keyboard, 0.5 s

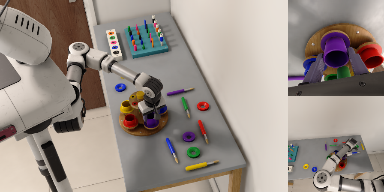R -88 1252 1247, -11 96 24, -89 1 -45, 49. Base. Camera 1334, -6 67 74, 100 10 0

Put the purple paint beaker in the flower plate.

> f14 z12
